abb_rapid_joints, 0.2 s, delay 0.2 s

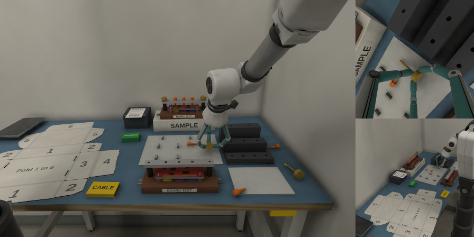R joints 57 84 -98 94 -101 25 7, 447 -474 30, 41 7 -91, -90 -13 -41, 21, tips 0 -12 197, 18 7 199, -18 7 198. Torso joints 530. Base. Camera -218 -435 435, 91 11 -41, 10 -99 -4
MoveAbsJ [57.0,84.4,-97.8,94.3,-101.3,25.4,7.2], vmax, fine, tool0;
g_MoveTo 20.7;
Set_thumb [0.0,-11.9,196.8];
Set_index [17.8,6.9,198.9];
Set_middle [-18.1,6.8,198.4];
Set_torso [529.9];
Set_base [0.0,0.0,0.0];

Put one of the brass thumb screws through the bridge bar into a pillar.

MoveAbsJ [63.7,85.0,-91.9,99.6,-95.9,52.2,9.7], vmax, fine, tool0;
g_MoveTo 5.9;
Set_thumb [0.0,-12.0,197.4];
Set_index [7.8,4.5,196.3];
Set_middle [-8.3,5.1,196.1];
Set_base [0.0,0.1,0.0];
